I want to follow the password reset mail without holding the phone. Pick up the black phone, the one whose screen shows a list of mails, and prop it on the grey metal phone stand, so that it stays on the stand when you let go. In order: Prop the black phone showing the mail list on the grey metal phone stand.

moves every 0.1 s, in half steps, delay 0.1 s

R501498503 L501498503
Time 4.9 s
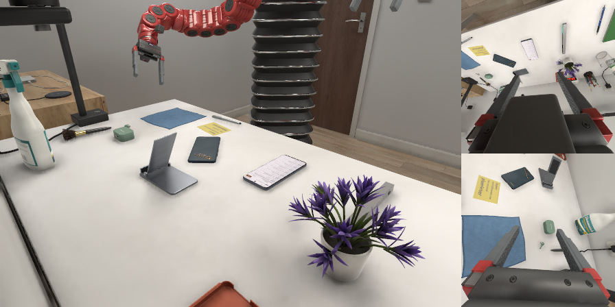C526 R432548496512565425423459452080e461507580 L576497418458586473557501418080e617458480

R501498503 L490508493499500502500
L471524477497498505500
L448546460497496510500
L429568451498494517500
L414586452497494523500
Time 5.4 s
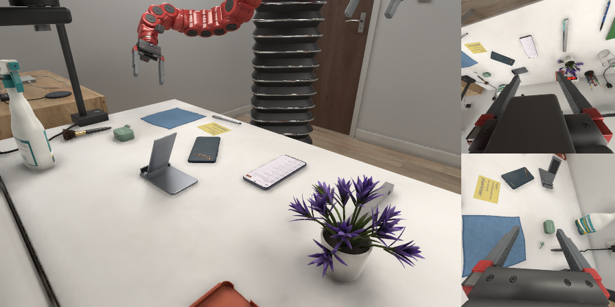C526 R432548496512565425423459452080e461507580 L572501414456585472557503418080e615460478

L410596457495492527500
L409604467493490528500e468580502
L410608475489488526500
L411612482487486522500
L411616489484484519500
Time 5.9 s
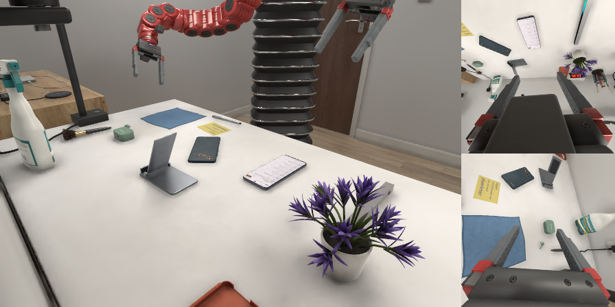C526 R432548496512565425423459452080e461507580 L555520406444576467560510421080e610471475

L415614491479484514500
L419616497477484511500e448584536
L425608498478486504500
L432600502480488499500
L442586504486492497500
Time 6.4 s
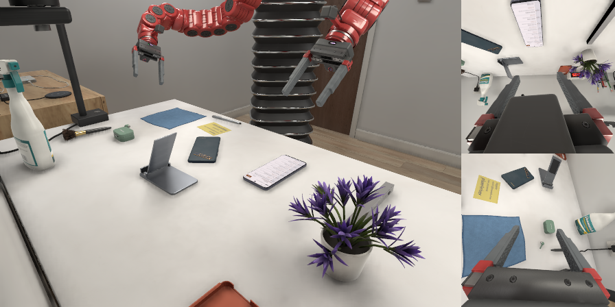C526 R432548496512565425423459452080e461507580 L539542404443567453567506426080e600488481

L453572503488494496500
L467550503
hold
hold
L499502502
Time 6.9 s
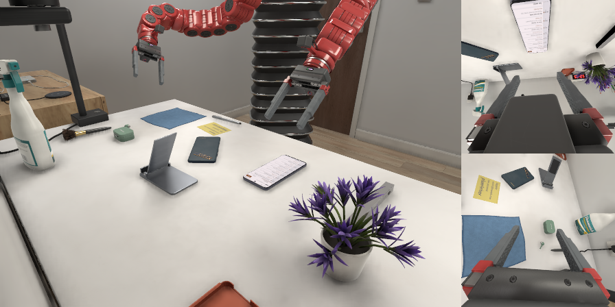C526 R432548496512565425423459452080e461507580 L531554404445565448569500428080e592494482

hold
hold
hold
R502496501 L501498503
Re498502499 L501504503e499504497
Re497506501 L503512504e499512497
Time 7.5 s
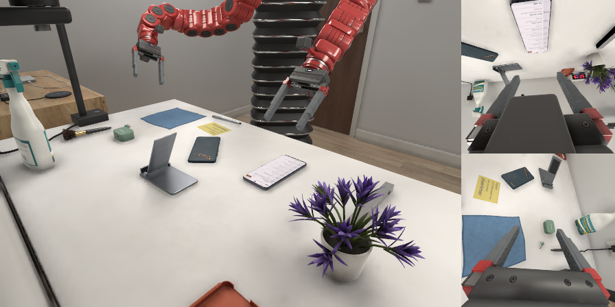C526 R432548496512565425423459452080e461507580 L531554404445565447569500428080e592495482

Re495512502 L503522504e499524497
Re492514503 L503530504e498534499
R502494501e491516504 L500538504e498542499
Re489518504 L501544503e498548499
Re488520505 L501550503e498552499
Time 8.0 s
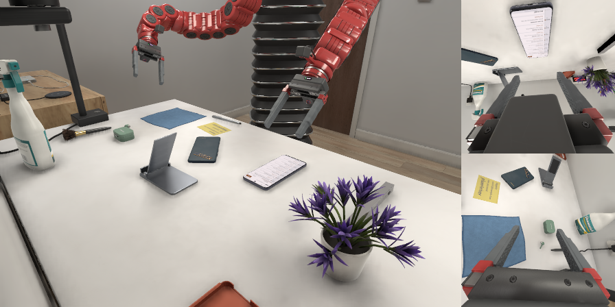C526 R432548496512565425423459452080e461509581 L531560404445565447569500428080e592499482

Re488520505 L501552503e498556499
Re487522504 L501554503e498558499
Re487524503 L503554504e501558498
R504498502e487526503 L504552502e501556498
Re487526503 L504546502e501552498
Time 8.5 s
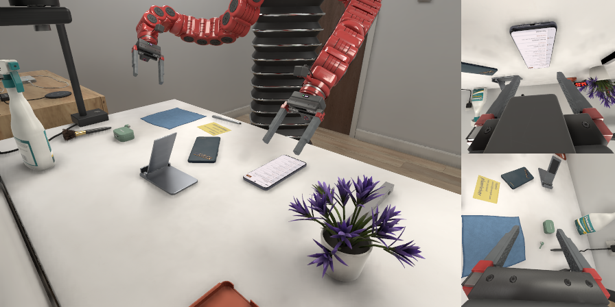C526 R432547496512565425423459452080e458513582 L530571404445565447569500428080e592509482

Re488522501 L501540503e498546499
R502498501e491518500 L501534503e498540499
Re492514498 L501526503e498530499
Re494510499 L501516503e498522499
hold
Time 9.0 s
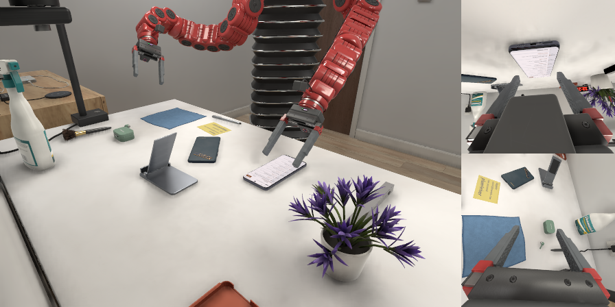C526 R432548496512565425423459452080e457517582 L531578404445565447569500428080e592518481

hold
hold
L504498502
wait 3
R501498503 L501500503
L500502500
L500506500
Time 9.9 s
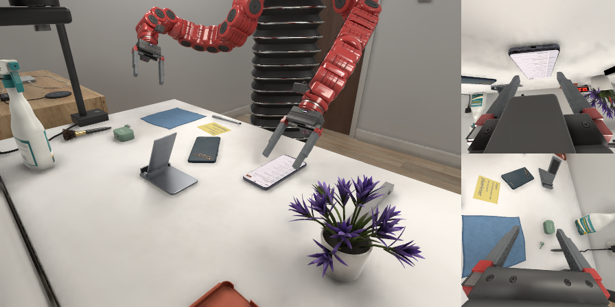C526 R432548496512565425423459452080e456518582 L531579404445565447569500428080e592519482

L498510499
L501510498500498500500
L500512500
L500510500
L497512501
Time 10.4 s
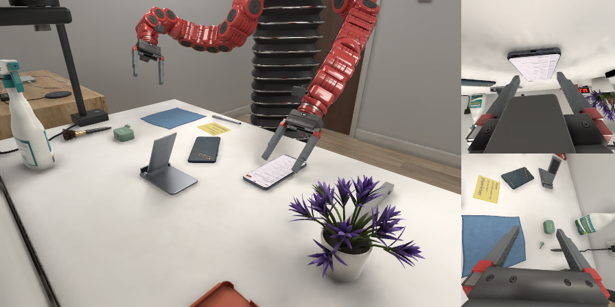C526 R432548496512565425423459452080e456518582 L530581403446565447570500428080e591521481

L500512500
L500512500
L500512500
L500510500
L502510501
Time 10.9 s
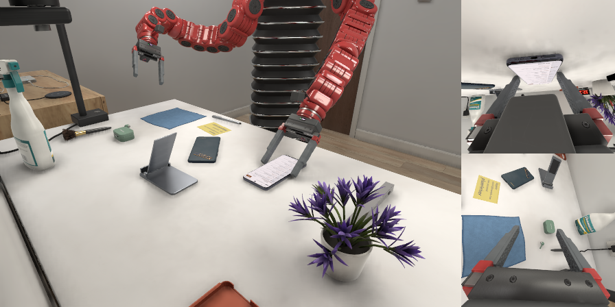C526 R432548496512565425423459452080e456518582 L530584403446565447570500428080e590523481

L501496503
hold
hold
hold
hold
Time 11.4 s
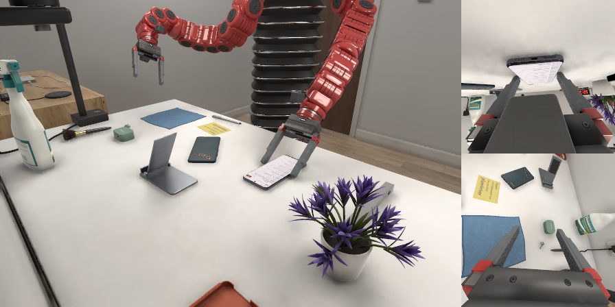C526 R432548496512565425423459452080e456518582 L530584403446565447570500429080e590523481

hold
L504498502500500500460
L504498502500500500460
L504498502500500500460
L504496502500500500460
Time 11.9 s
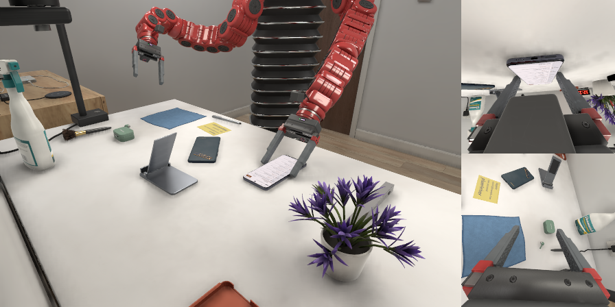C526 R432548496512565425423459452080e456518582 L529584403446565447570500428075e589523481

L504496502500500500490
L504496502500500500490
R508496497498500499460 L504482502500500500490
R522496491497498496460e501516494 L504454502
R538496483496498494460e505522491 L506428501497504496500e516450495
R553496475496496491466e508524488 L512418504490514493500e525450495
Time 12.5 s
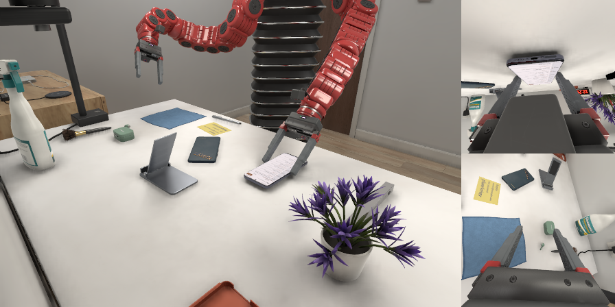C526 R433548495513564425423459452059e456518582 L530581403446566447570500428075e590522481

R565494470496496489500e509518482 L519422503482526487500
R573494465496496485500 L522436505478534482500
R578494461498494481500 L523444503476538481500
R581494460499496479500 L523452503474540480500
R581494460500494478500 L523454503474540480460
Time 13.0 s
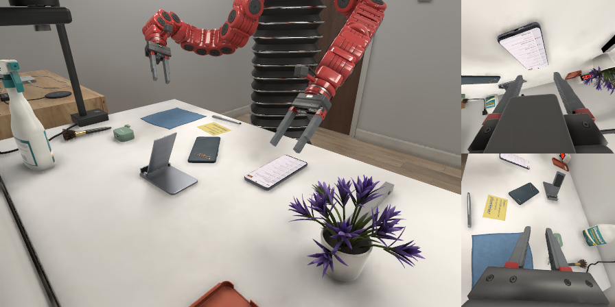C526 R446547489520562424420465450032e458522580 L533568403443565449556485418065e595513481

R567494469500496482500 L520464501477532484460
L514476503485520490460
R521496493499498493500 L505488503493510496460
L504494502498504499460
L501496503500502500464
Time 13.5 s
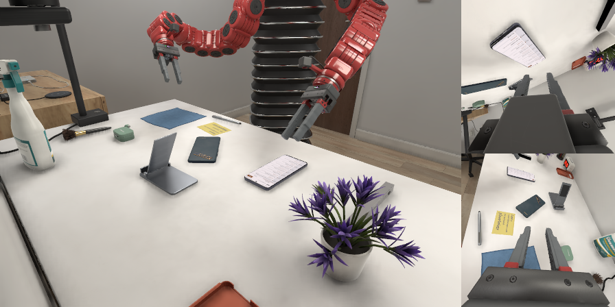C526 R456547484528559425418473449032e459523576 L536563403441564451539470413029e599511481

hold
hold
L498510504504492504540
L494524504510486507540
L491538504516476513540
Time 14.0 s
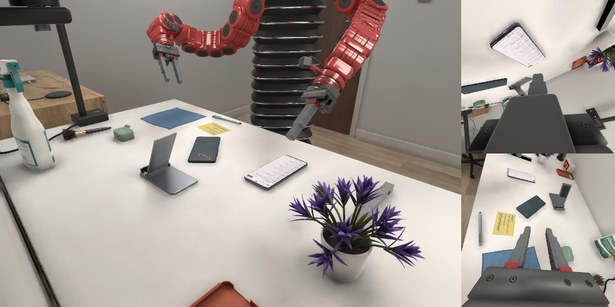C526 R456547483529559424418474449032e459523576 L536564403441564452540472413002e599511480

L489542504520472514540
L491542504521468517540
L490540506522468518540
L491538504521468517528
L491536504519472516500
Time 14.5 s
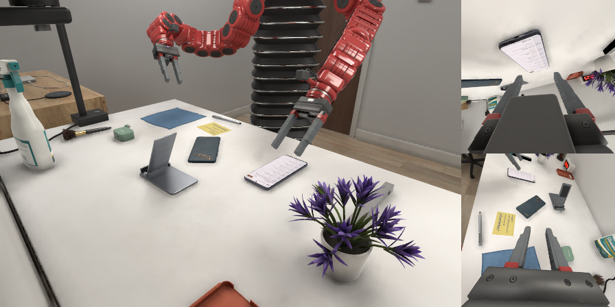C526 R456547484529559424418474449032e459523576 L533572404443565449558488419074e596515481

L491534504514476512500
L493530505511480510500
L496520504
hold
L501502503502498501500
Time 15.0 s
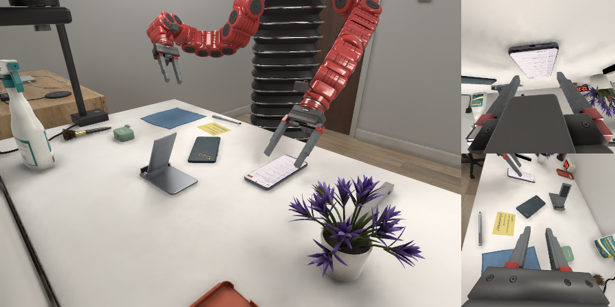C526 R456547484529559424418474449032e459523576 L532579404446565447569499428080e593519482

hold
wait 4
L504496502
L505494503e504494496
hold
hold
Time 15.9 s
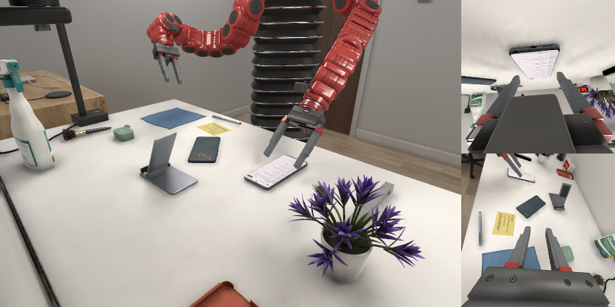C526 R456547484529559424418474449032e459523576 L532579404446566447570500428080e592519482

hold
hold
L499500502
L499504502
L497506501
L496510498
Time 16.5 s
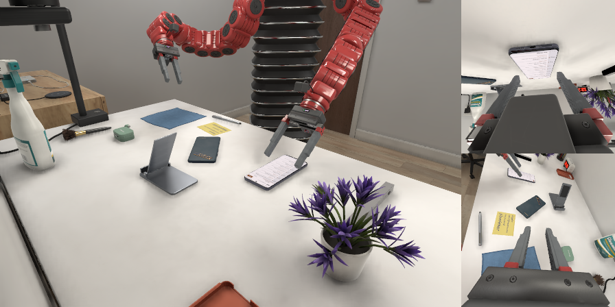C526 R456547484529559424418474449032e459523576 L532579404446566447570500428080e593519482

L496510498499498502500
L495510497
L496510498
L498512499
L500512500
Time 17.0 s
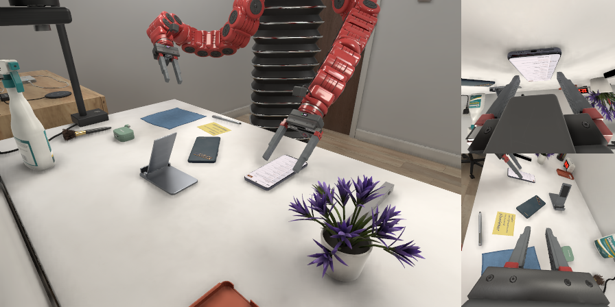C526 R456547484529559424418474449032e459523576 L531581403446565447570500429080e591521481

L500512500
L502512501
L500512500
L499510502
hold
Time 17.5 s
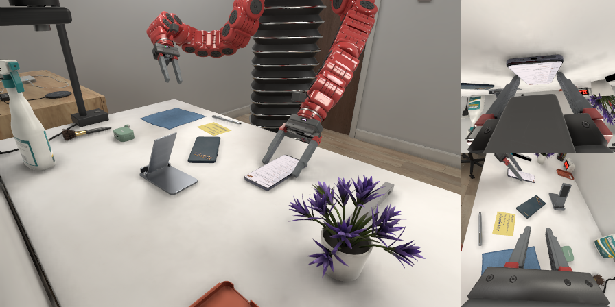C526 R456547484529559424418474449032e459523576 L530584403446565447570500429080e590523481

L501496503
hold
hold
hold
hold
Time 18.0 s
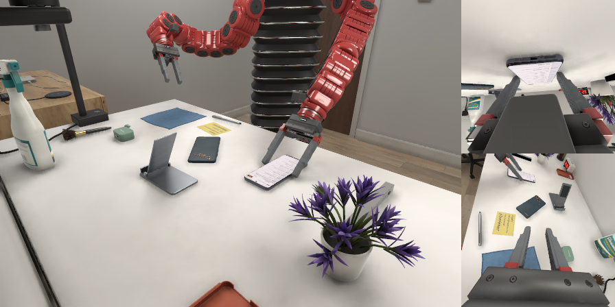C526 R456547483529559425418474449032e459523576 L530584403446565446570500429080e590523481

hold
L504498502500500500460
L504498502500500500460
L504498502500500500460
L501498503500500500490
R507498499 L501484503500500500490
R517496493498500499500 L503454504500500500490
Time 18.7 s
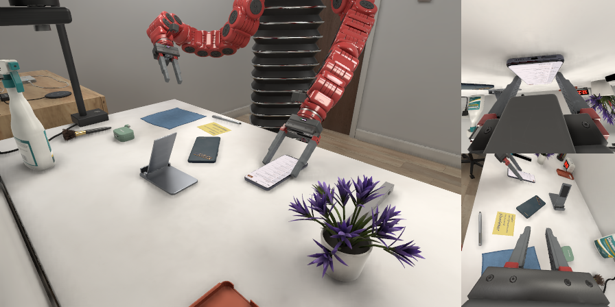C526 R456547484529559424418474449032e459523576 L530584403446565447570500429075e590523481

R531496487497498496500 L505428503496506498500
R543494481496498494500 L513416502490516493500
R552496477496496489500 L519420503484526487500
R558496473497496487500 L523432503477534484500
R563496469499496484500 L523442503474538480500
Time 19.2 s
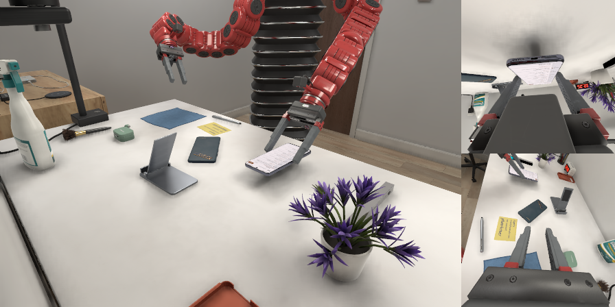C526 R461547481531557424418475448032e461524575 L531574403445565448566495425075e593517481

R567494469501496485500 L524448501472540479500
R568494467502498483500 L524450501471540481500
R570494468502498483500 L523454503471540481500
R571494466501498480500 L525458504471538481500
R573494467501498480500 L523460503471538481500
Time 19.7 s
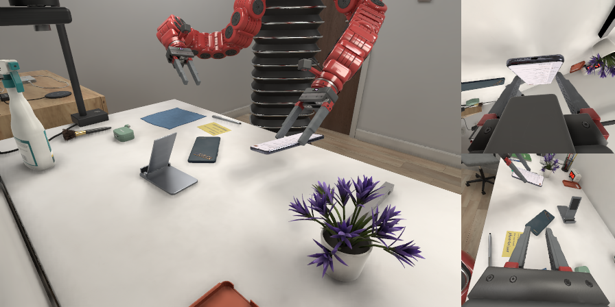C526 R473546474538554425417484446032e462525570 L536564403441564451543474414075e599512481

R571494466499498479500 L524462505471538481500
R570494468498498481500 L522462505471540483500
R568492467498500481500 L526460502469540482500
R568492467497500483500e520520470 L523462503469540482500
R568492467497500483500 L525464504469538482500
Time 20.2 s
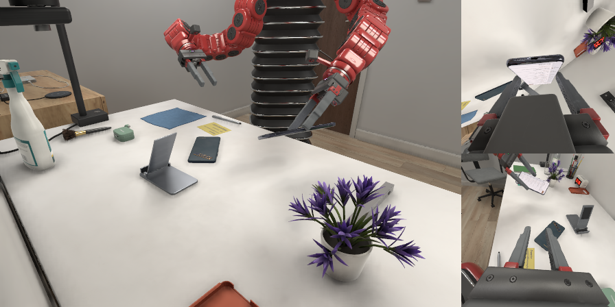C526 R486546467546548425416495445032e465528565 L540557403437563455515453413075e603510480

R566492466496502482500 L525464504468538484500
R566492466495502484500 L527466505468538484500
R567492464492502485500 L526464502467538486500
R569492465492502485500 L526464502467536486500
R567492464489502486500 L525466504467538486500
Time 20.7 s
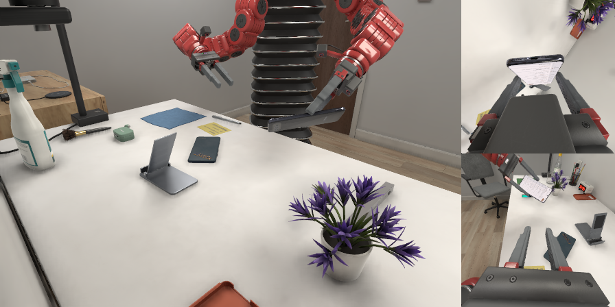C526 R499545460550541424416503446032e469531560 L545551403433561458487435425075e607509480

R566492466488502487500 L524466505467536486500
R565490465488502489500 L525464504467538486500
R566490466487502491500 L527466505467536486500
R567492464487502491500 L528466503464536486500
R567492464486502493500 L525466504464536486500
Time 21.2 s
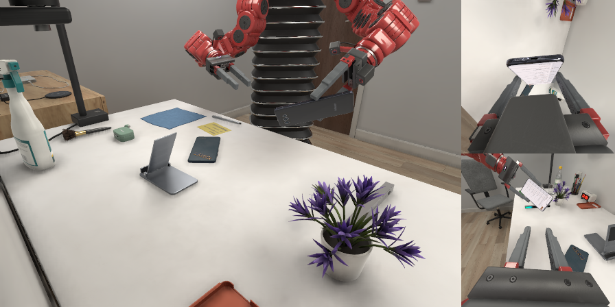C526 R512544453553532421416506446032e474535555 L550545404429560462464424446075e611508478

R565490464483502494500 L526468506464538486500
R565490465484502496500 L527468505466536487500
R565490465485500499500 L528466503465536489500
R565494465487500500500 L528466503463536488500
R563492464486500502500e525512459 L530466504462536490500
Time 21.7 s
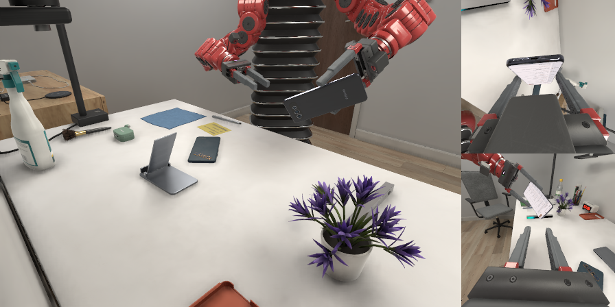C526 R524543446553522418416504446032e479538550 L554540404426558466447419476075e616506476

R563494464485500504500e528512458 L527466505462536490500
R561492464482500504500e529514456 L530466502462534490500
R564492463481500506500e530510454 L530466504462534490500
R562490462479500505500e534516455 L530468504462534490500
R564490463479500507500e539518455 L529468505462534492500
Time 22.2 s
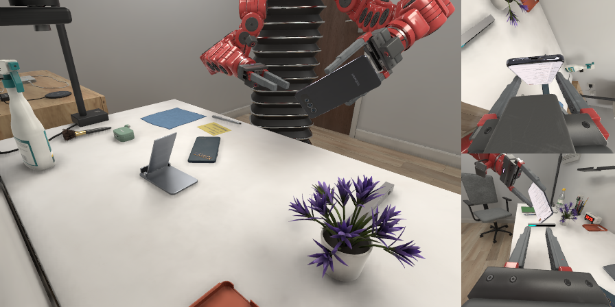C526 R536542438553514417416497446032e484540542 L560534404423556470439421509075e622504473

R562488462477500506500 L530468504462534492500
R559490463476500508500 L532468503462534492500
R556492465476500508500 L532466503462534492500
R551492465477502506500 L533466505461534494500
R549492469479502507500 L532468507461534494500
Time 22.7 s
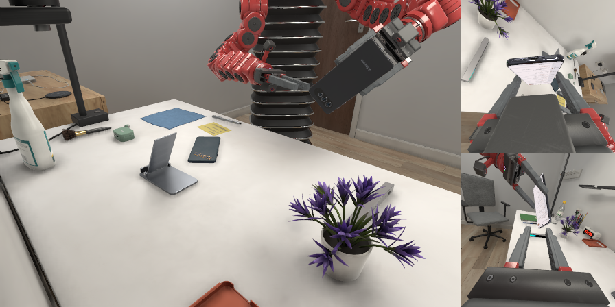C526 R548540430554504416417485446032e493545534 L566529404420554474441432542075e628500471

R547492470481500506500 L535468506461534494500
R541494472483500507500 L536468505460532495500
R539492472484500505500 L537468503460530495500
R535490475487500504500 L536468505464528495500
R531492478490500502500 L534472504469524495500
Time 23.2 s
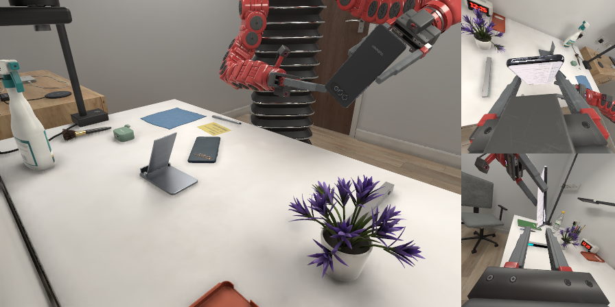C526 R557539424553495416418475449032e505552528 L572523405417551479451449570075e634495469

R527496482 L529476505475522496500
R521498486497500501500 L524482505480516499500
L515486505
hold
hold
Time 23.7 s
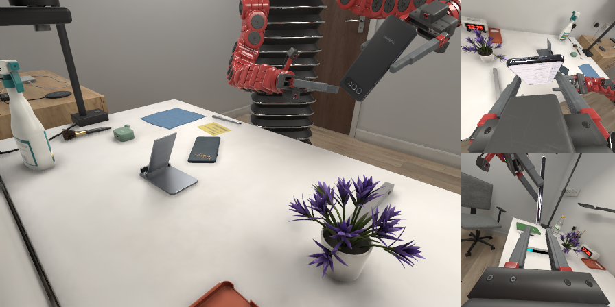C526 R562539420554492416418472450032e512554525 L578519405415549482460463584075e639491468

L499496502498500499500
hold
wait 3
R498494504 L497496505
R498492504
hold
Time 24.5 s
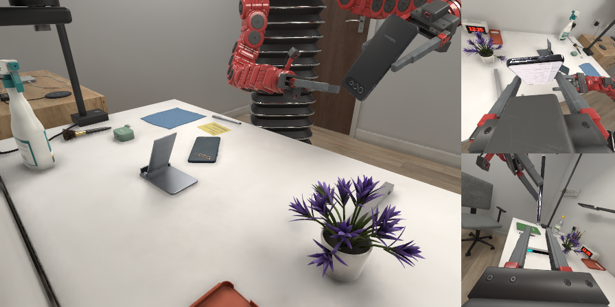C526 R562538420554492416418472450032e511554524 L578519405415549481461464585075e639491468

hold
hold
L499496502
hold
R500498500500500500492
R507498486
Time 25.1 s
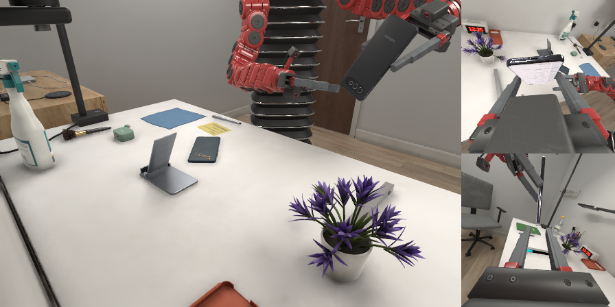C526 R562538420554492416418472450032e511554524 L578519405415549481461464585075e638491468

R517496471497498501500
R529494456
R534492450
R535494453
R530494459
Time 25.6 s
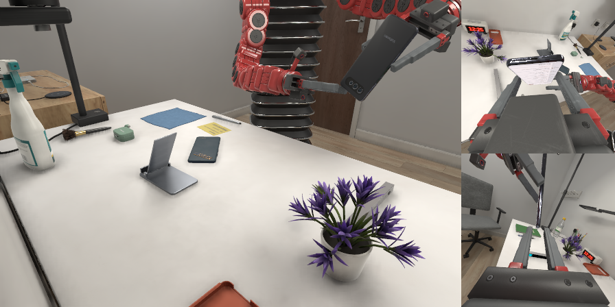C526 R566538413555491417419471450024e516554519 L578519405415549481460464585075e638491468

R518492473
R509498487
hold
R500498500500500500476
hold
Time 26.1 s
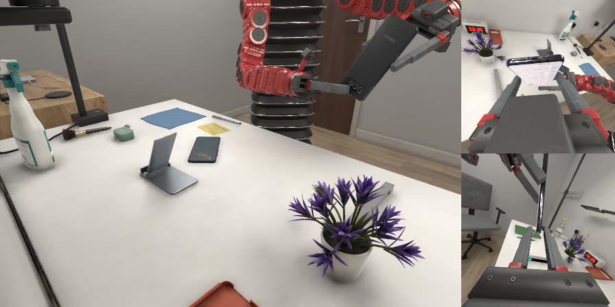C526 R570537408554491417419471450024e520552513 L578519405415549481461464585075e638491468

hold
hold
hold
hold
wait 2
L498496504500500500510
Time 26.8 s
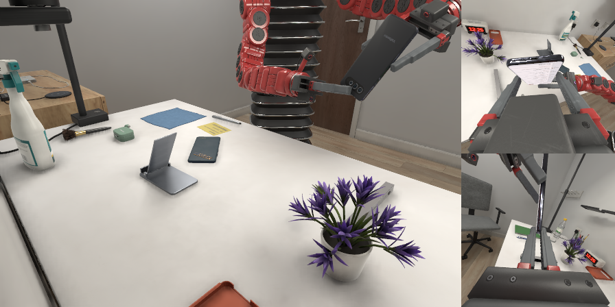C526 R570537408554491417418471450008e520552513 L578519405415549481460464585075e638491468

hold
hold
L500498504
L506494505
L522486509
L539476511
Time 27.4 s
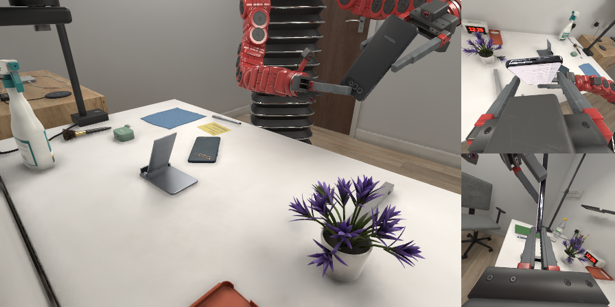C526 R570537408555491417419471450008e520552513 L578519406415549481460464585080e639491468

L554468514
L551468514
Re493496496 L534476513
Re485492495
Re479488494
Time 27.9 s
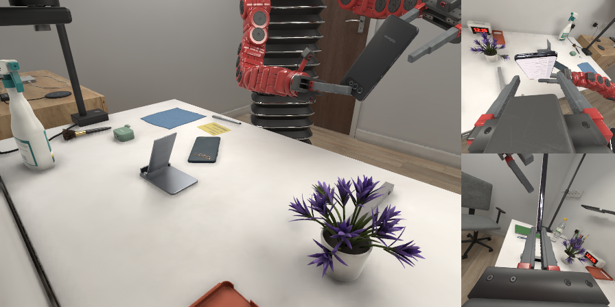C526 R570537408555491417419471450008e520552513 L587514407415549481460464585080e644489470

hold
Re483486494
hold
Re485484495
R492500507502502496500 L506494505
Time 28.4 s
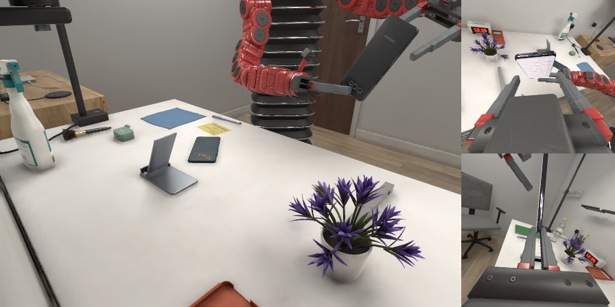C526 R569537408555491417419471450008e516550512 L587514408415549481460464585080e645489470

R479508514505502494500 L517486506
R462514517512506486500 L523482507
R453514519518510478500 L519484507
R444512517523514471500
R444510517526518466500
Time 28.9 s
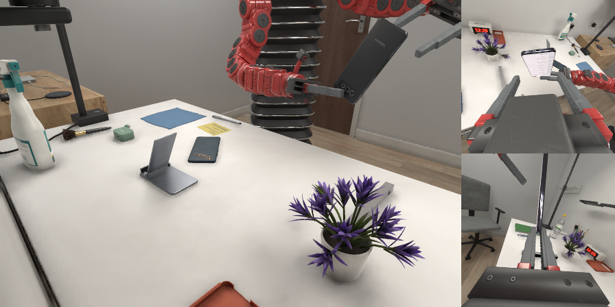C526 R565539410552493415416478451008e511548515 L590512408415549481460464585080e647487470

R443510516528518463500
R443506511528520463500
R441504511526520462500
R444500510524520461500
R446498509523520460500e479480514
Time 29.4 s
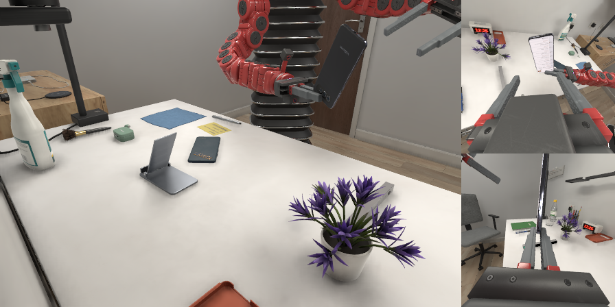C526 R554542413540499408409508460008e503543519 L590512408415549481461464585080e647487470

R445500508523522460500e486488515
R443498507523522460500e490498515
R443498507521522459500
R447496507519522458500
R444498505516524459500e501510512
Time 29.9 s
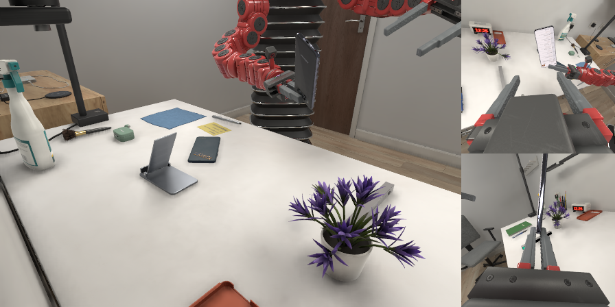C526 R544542414526505404410538477008e499539522 L590512408415549481460464585080e647487470

R445496506516524459500e504512511
R445494506514524460500e504512509
R446494504514524460500e505510507
R445494503512526459500e505506503
R445492503510526458500
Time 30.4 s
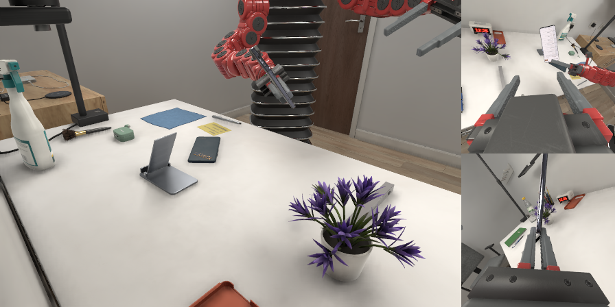C526 R533542414512511401422563497008e499540525 L590512408415549481460464585080e647487470

R446492504510528458500
R445492503507528459500
R445492502507528459500
R445492502505528460500
R448490501505530460500
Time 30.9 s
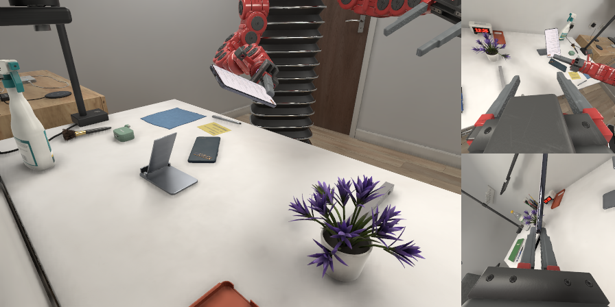C526 R522542415498517402445582516008e501542525 L590512408415549481460464585080e647487470

R447490502502530461500
R447490502502530461500
R445492502500532460500
R446492500499532462500
R448492501497532461500
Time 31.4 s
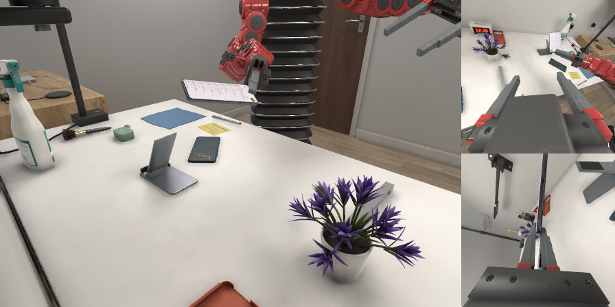C526 R512541415484523404473593526008e505544523 L590512408415549481460464585080e647487470

R446492500497532462500
R447490498495532462500
R447490498495534462500
R449492499494534463500
R449490499491534464500
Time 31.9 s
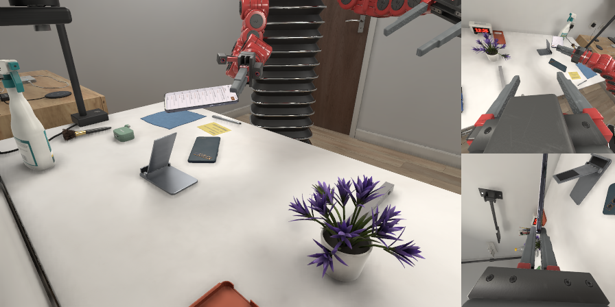C526 R502540414471528409505596527008e512545519 L590512408415549481460464585080e647487470

R450490497490534466500
R450488497488536465500
R450488497488536465500
R451488495488536467500
R451488495487536469500
